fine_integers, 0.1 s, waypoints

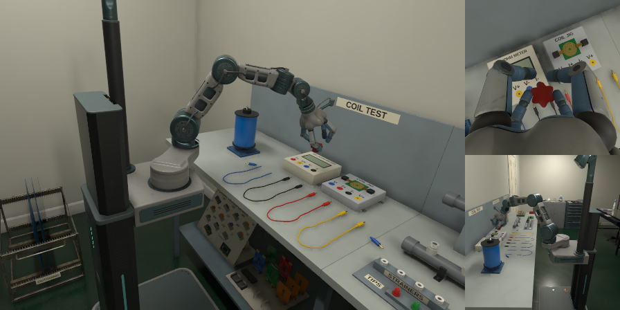R 675 -164 200, 51 -21 -83, -82 -42 -39, 53, tips 0 -28 153, 23 0 151, 0 44 157, -43 0 157. Base. Camera -338 -925 649, 54 74 -41, 82 -56 7
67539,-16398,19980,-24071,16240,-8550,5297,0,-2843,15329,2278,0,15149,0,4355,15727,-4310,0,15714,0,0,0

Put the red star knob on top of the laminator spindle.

66389,-11212,21513,-23961,16691,-8498,3812,0,-2786,15322,2242,0,15126,0,2160,15031,-2132,0,15030,51,0,0
